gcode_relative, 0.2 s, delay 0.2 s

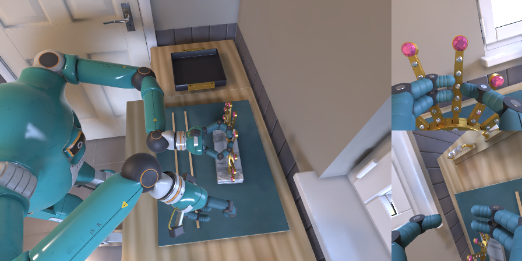R 598 -350 261, 62 -15 -77, -73 26 -64, 40, tips 0 -29 129, 12 28 131, -12 28 130. L 684 -109 202, 100 -8 0, -8 -94 -32, 7, tips 0 14 130, 12 -10 131, -12 -11 131. Base. Camera 538 -531 853, 4 59 -81, 100 -10 -2

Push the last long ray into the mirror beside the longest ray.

T1 G91 G1 X0.0 Y0.0 Z0.0 A0.0 B0.0 C0.0 S40.2
T2 G91 G1 X0.0 Y2.0 Z-7.7 A0.0 B0.0 C0.0 S0.0
